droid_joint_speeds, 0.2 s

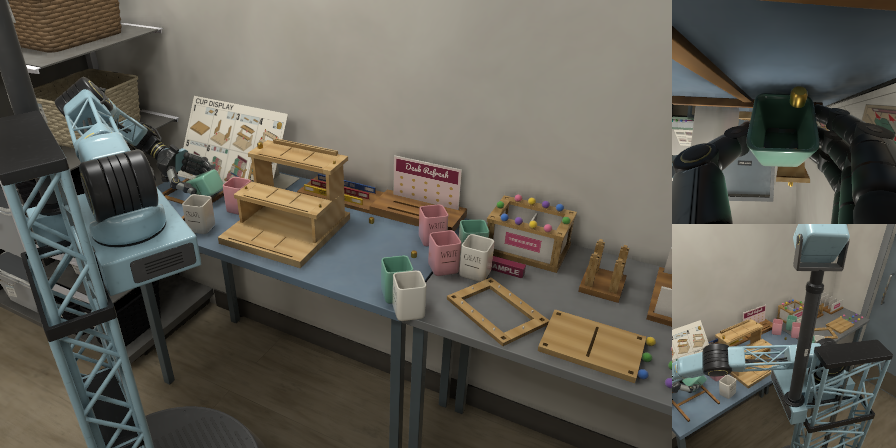R joints -88 83 -32 56 -11 91 46, 419 606 56, 42 -79 -45, 88 47 1, 66, tips 0 -47 176, 30 42 178, 0 42 178, -30 42 178. Torso joints 599. Base. Camera -137 -1249 1020, 43 74 -52, 85 -52 -3

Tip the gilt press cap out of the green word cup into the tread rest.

[0.00, -0.01, 0.00, 0.03, 0.00, -0.02, 0.00, 0.66, 0.000, 0.000, 0.000, 0.000, 0.000, 0.000, 0.000, 0.000, 0.000, 0.000, 0.000, 0.000, 0.000, 0.000, 0.000, 0.00]
